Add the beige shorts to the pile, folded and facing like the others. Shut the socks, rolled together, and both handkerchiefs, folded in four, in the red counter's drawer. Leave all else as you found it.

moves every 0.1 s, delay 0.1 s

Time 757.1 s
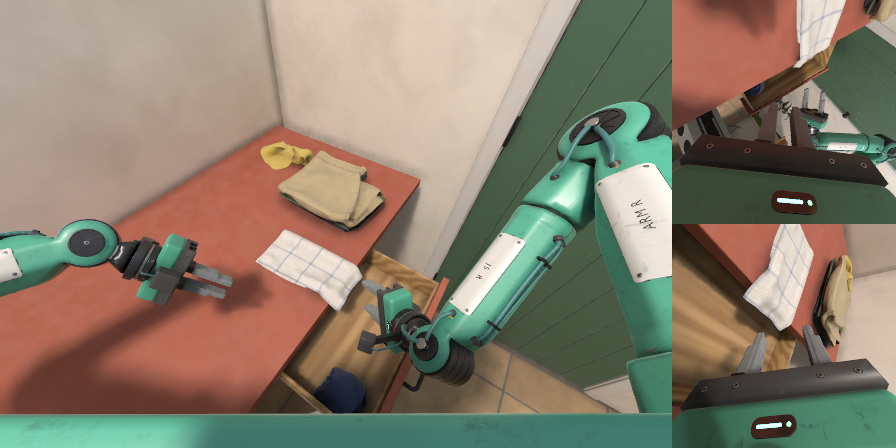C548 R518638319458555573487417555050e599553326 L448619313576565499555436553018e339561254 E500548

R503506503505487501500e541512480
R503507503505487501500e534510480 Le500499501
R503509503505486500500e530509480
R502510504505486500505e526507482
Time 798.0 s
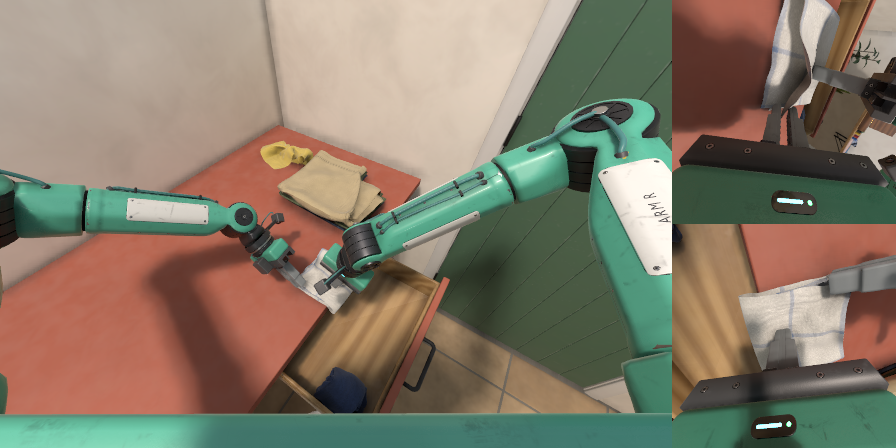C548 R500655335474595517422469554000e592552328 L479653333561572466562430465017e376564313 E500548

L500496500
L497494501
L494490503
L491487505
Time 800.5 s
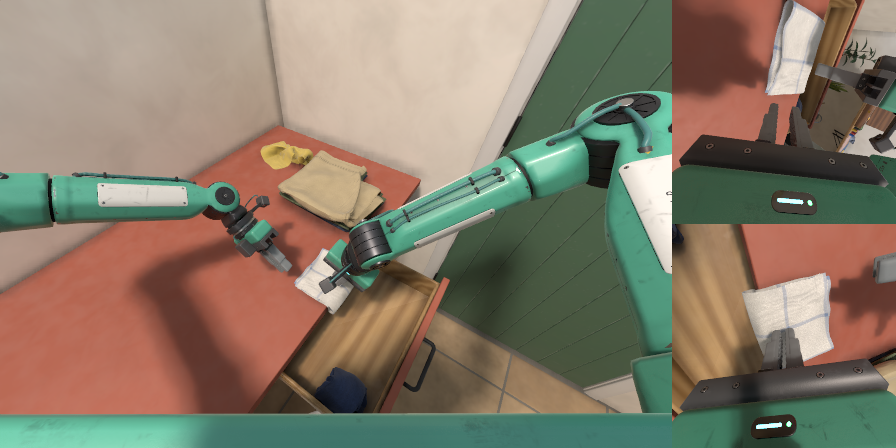C548 R501649334469593521424462553013e597549326 L471642338561572466562430465016e371559309 E500548

R513493493508500511500
R514494492508500512509
R514495492508500512500
R514496492508500512508
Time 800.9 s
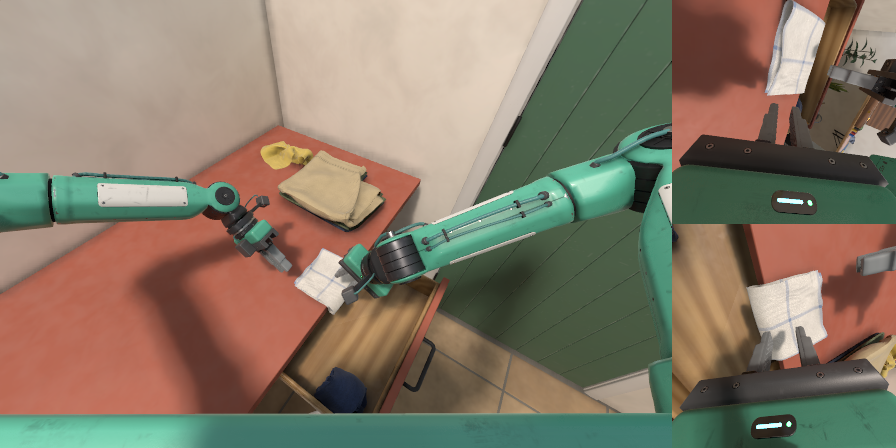C548 R506645332455584531431445548032e613557319 L471642338561572466562430465016e371559309 E500548

R514497492508500512500
R513499492508500511507
R513501492507500511500
R513504492507500511508
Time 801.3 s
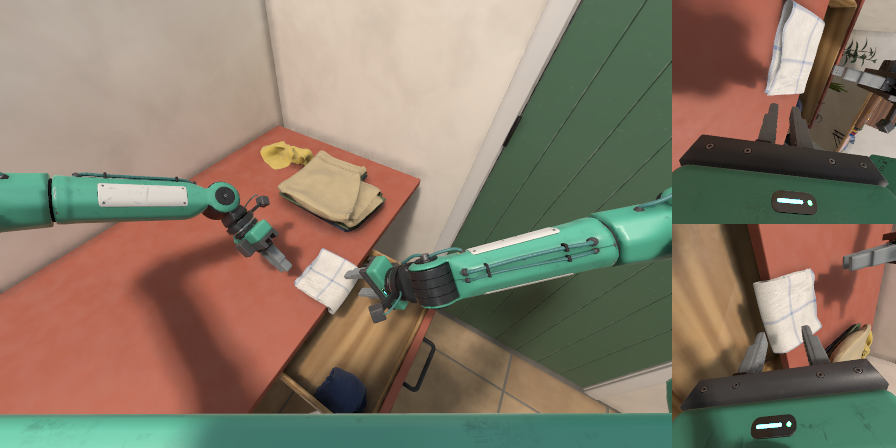C548 R512644329442571540442429540047e629569306 L470642338561572466562430465016e371559309 E500548

R513507492508500512500
R511508493508499512509
R508509495508500512500
R504510497508500511507
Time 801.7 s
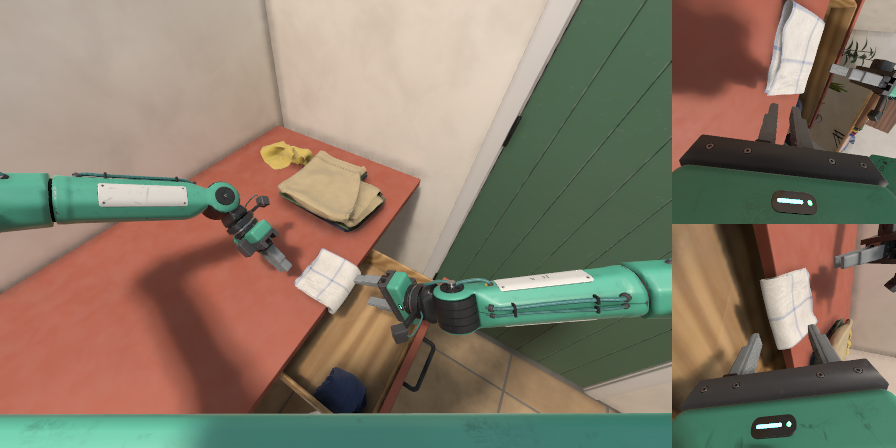C548 R517647326431555547455416531064e641583289 L470642338561572466562430465016e371559309 E500548

R501511498507500510500
R500510499506500508504
R500509499505500506500
R500507499504500504500
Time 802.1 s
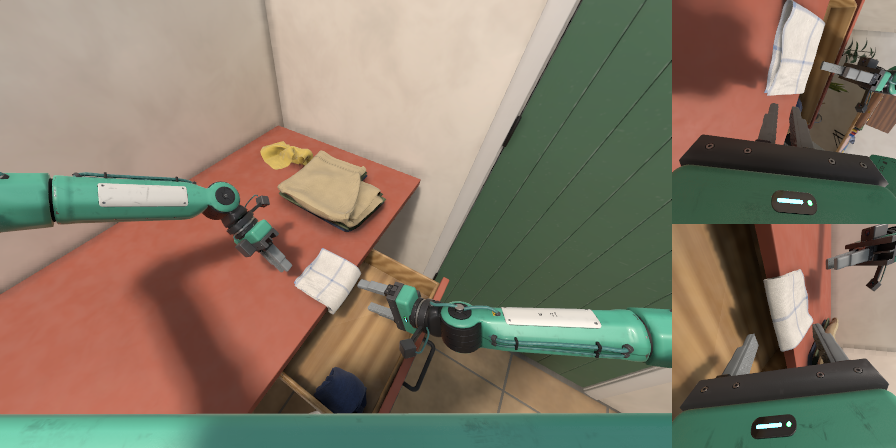C548 R518651326424539552468408523075e644597275 L470642338561572466562430465016e371559309 E500548

R500503499
hold
R500499500500500501500
hold
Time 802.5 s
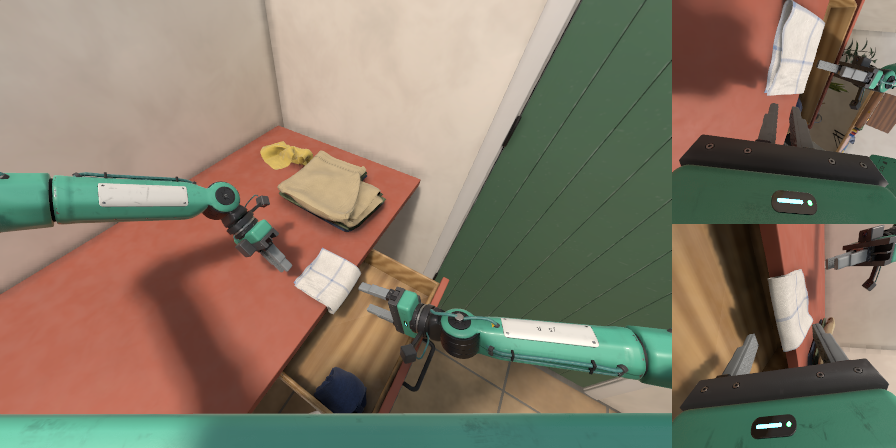C548 R518653326423535553471406519075e644602270 L470642339561572466562430465016e371559309 E500548

R500499499
hold
hold
R499499499
R498499498
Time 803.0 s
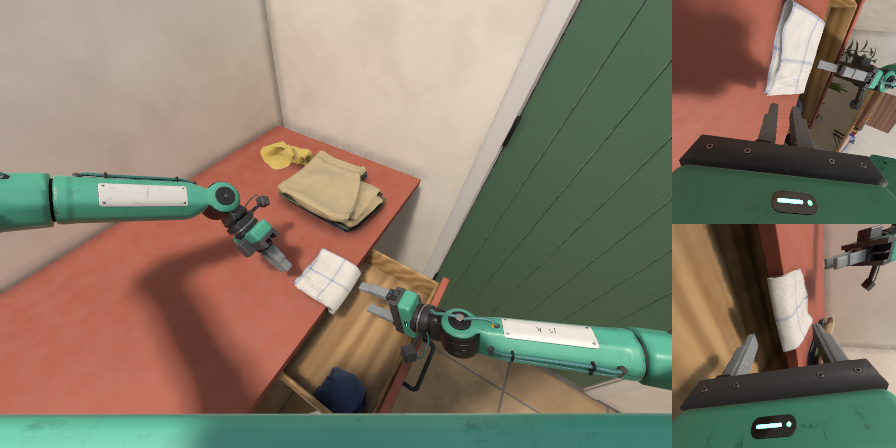C548 R518653326422534553472406520075e644603269 L471642338561572466562430465016e371559309 E500548

hold
hold
hold
R498500501
R495501503500500500497
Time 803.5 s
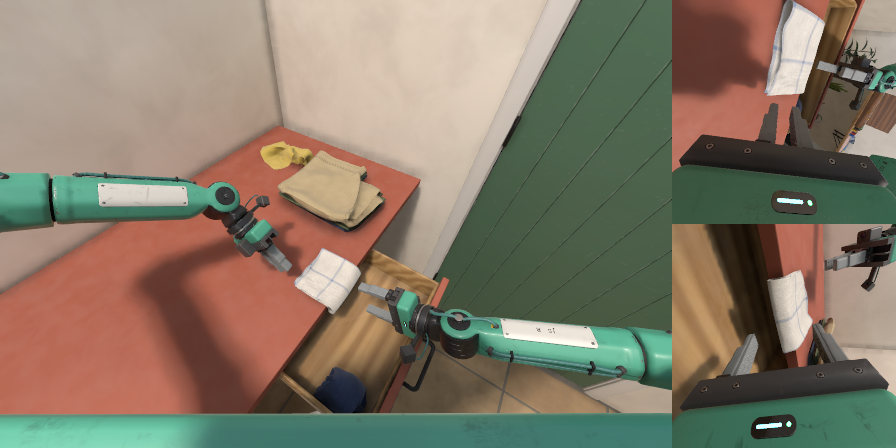C548 R517653326422534553472406520075e644603270 L471642338561572466562430465016e371559309 E500548

R491503506
R488504508501500500500
R485504509
R483504510501500501495
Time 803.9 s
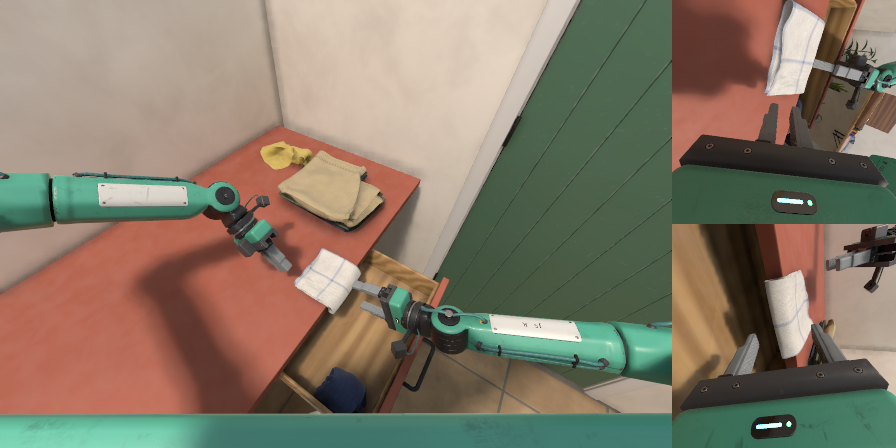C548 R513655329422534553472406519072e641605273 L470642338561572466562430465016e371559309 E500548

R482505511
R482505511500500501500
R484503510
R487502508501500501497e488506511
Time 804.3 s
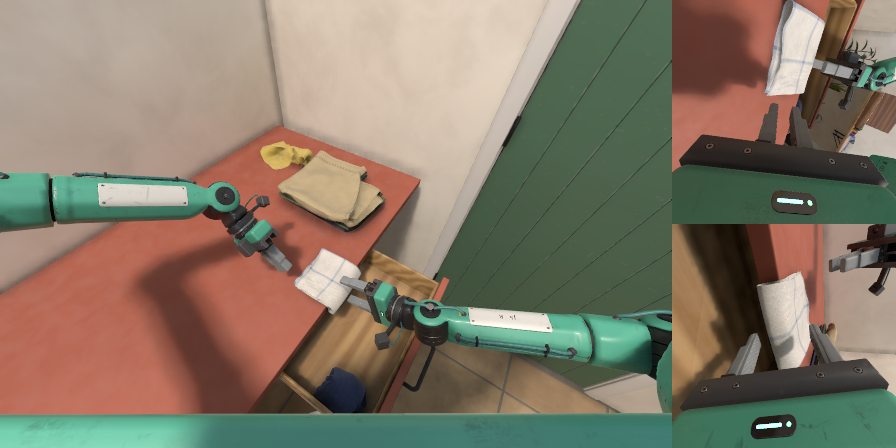C548 R506657334422532553474405518067e635610278 L471642338561572466562430465016e371559309 E500548

R491501505
R494500503501500501496
R498498500
R502496498500500500496
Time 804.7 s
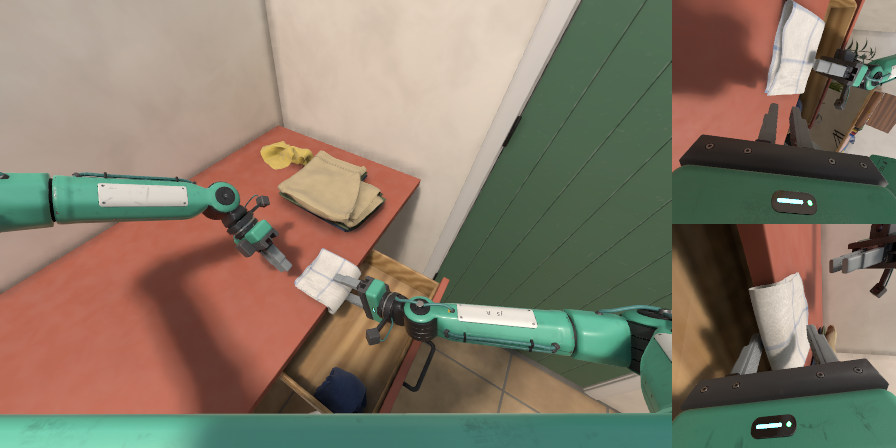C548 R502658336421531554475405517060e631612282 L471642338561572466562430465016e371559309 E500548

R505494496
R506493496500500500494
R506492496
R504492496500500500492
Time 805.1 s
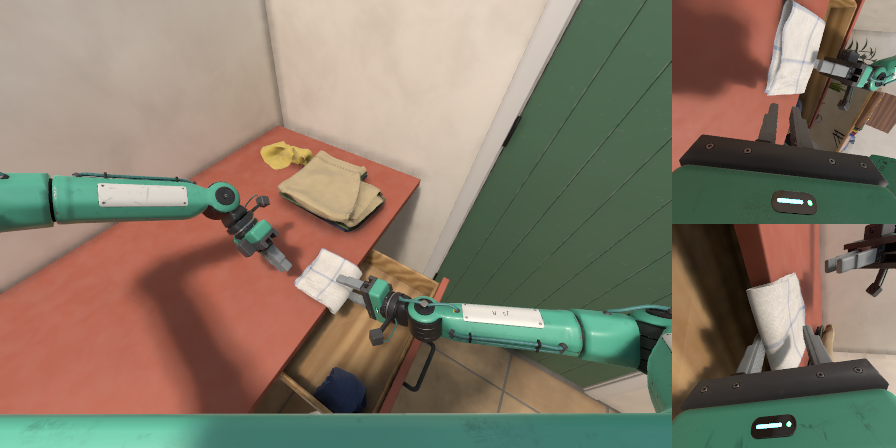C548 R504655335421531554475405518050e632611281 L471642338561572466562430465016e371559309 E500548

R503492496
R502493498500500500494
R499495500
R497497501
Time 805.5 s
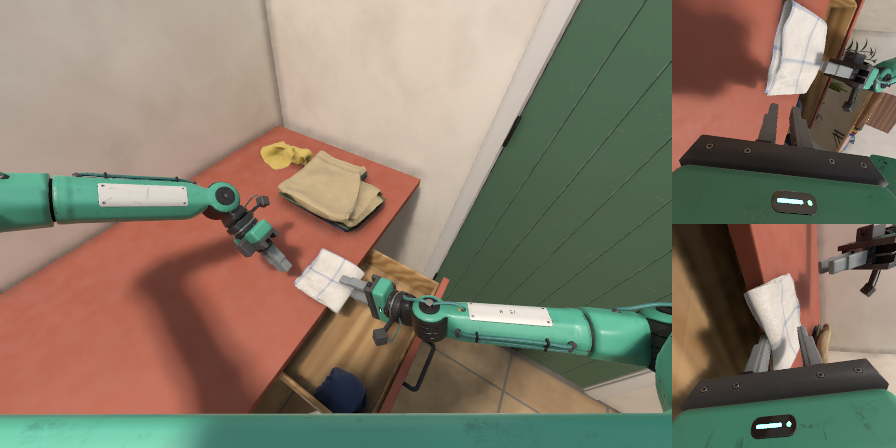C548 R505653334421531554475405518036e634608281 L471642338561572466562430465016e371559309 E500548

hold
R499499500
hold
hold
R501501499500500500488
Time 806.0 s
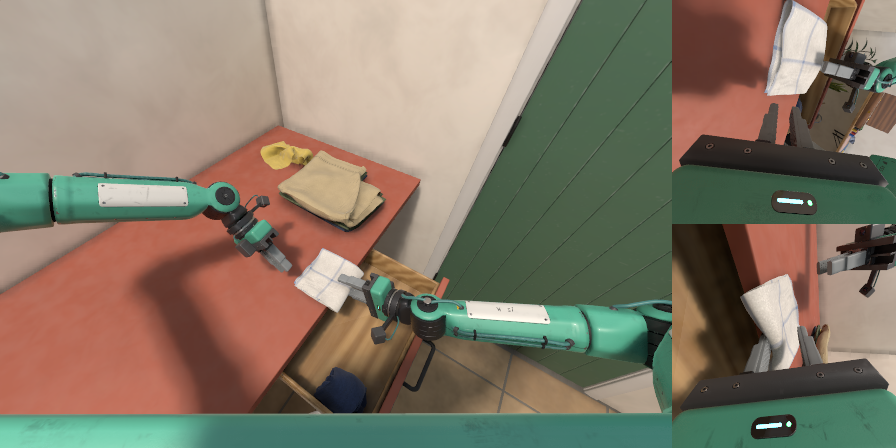C548 R504652335421531554475405518036e634608282 L471642338561572466562430465016e371559309 E500548

R501504498500500500476
R502506498
R502506498500500500484
R502504498
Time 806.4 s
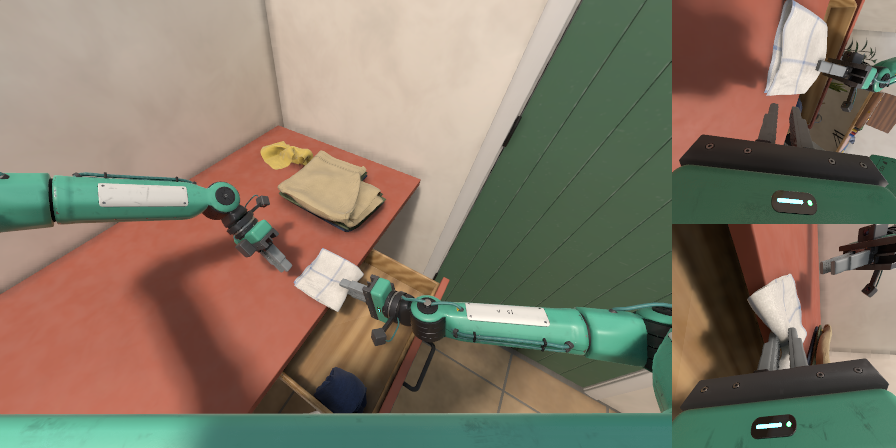C548 R505654334421531553475405518012e634609281 L471642338561572466562430465016e371559309 E500548

R501503498
R501502499
hold
hold
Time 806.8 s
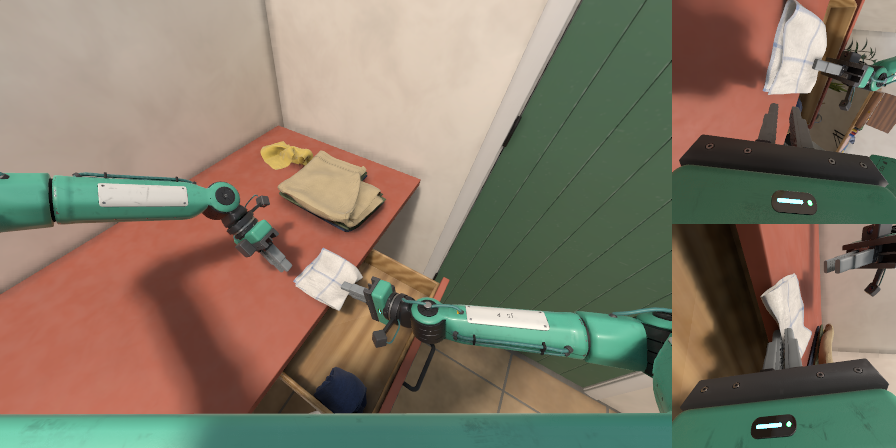C548 R505655334421531554475405518003e634610280 L471642338561572466562430465016e371559309 E500548

R502501498499501498500 L500499499
R504501497
R505501497498500497500
R506502496497500495500
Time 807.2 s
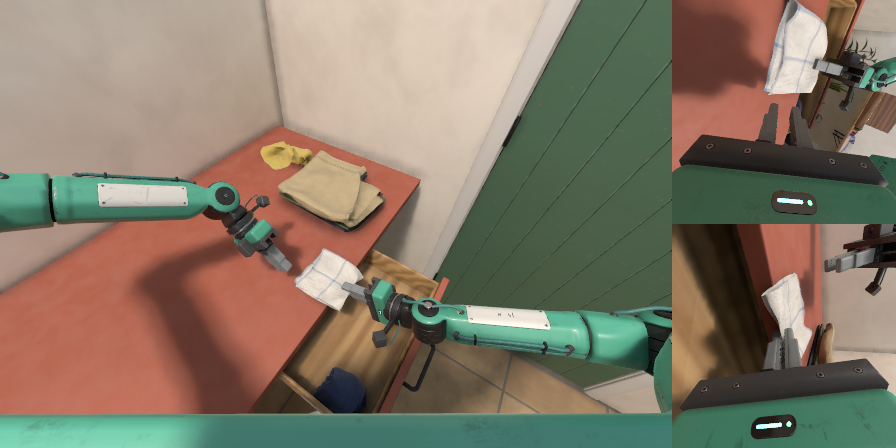C548 R506655334422532554474405518003e634610280 L471642338561572466562430465016e371559309 E500548

R508502496496500494500
R509502495495500493500
R509503495495500493500
R508501497496500493500
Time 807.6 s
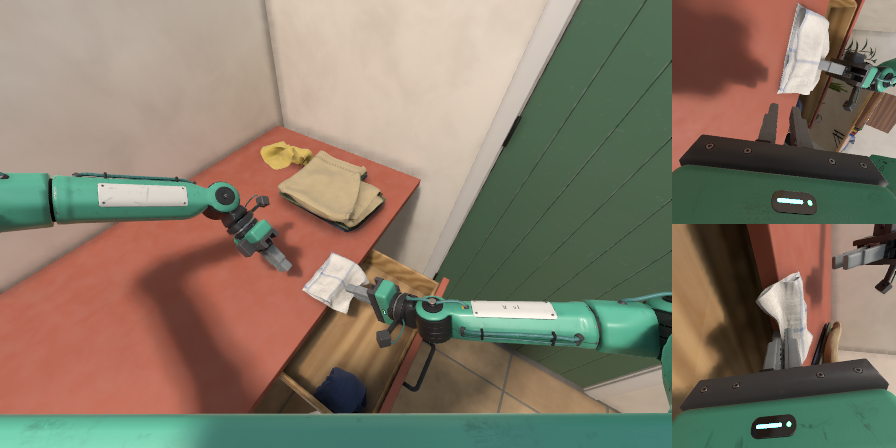C548 R509656332425540552467408523003e636602284 L470642338561572466562430465016e371559309 E500548

R507501497496500493500
R507502497495500493500
R507503498495500493500
R506503499496500494500
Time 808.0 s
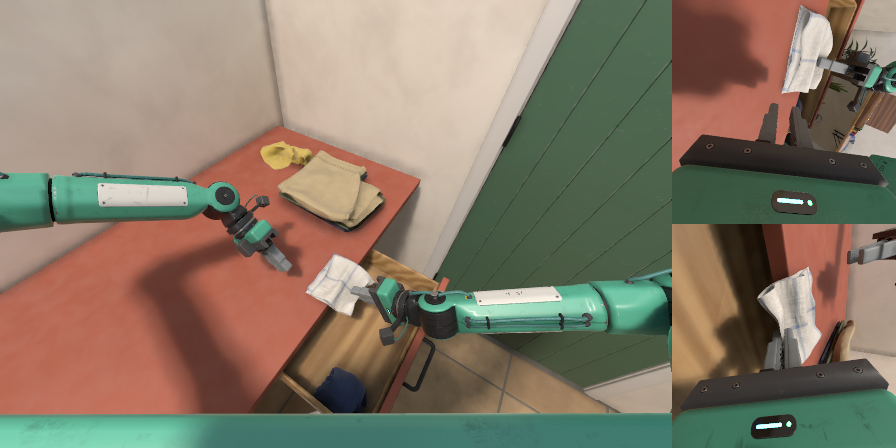C548 R511657331429549550459413528003e636594290 L470642338561572466562430465016e371559309 E500548

R505502499496500495500
R504502499497500495500
R503502499498499496500
R502501500498500497500
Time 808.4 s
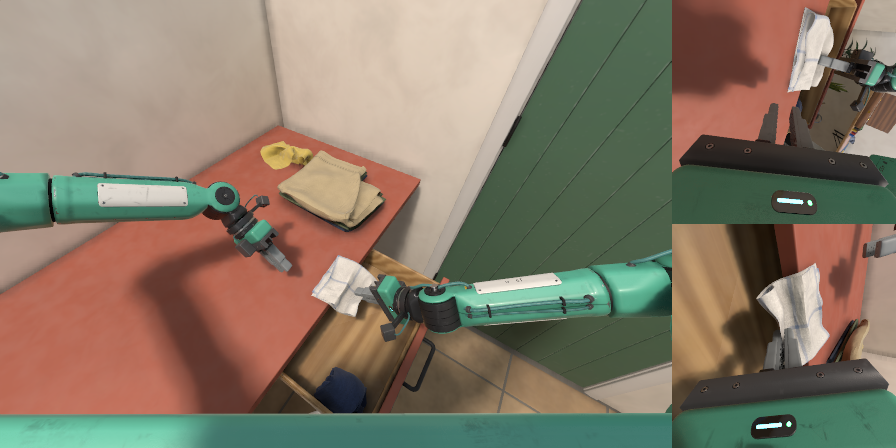C548 R514659331434559546451419534003e635587295 L470642338561572466562430465016e371559309 E500548

hold
hold
hold
R502501499500500499500
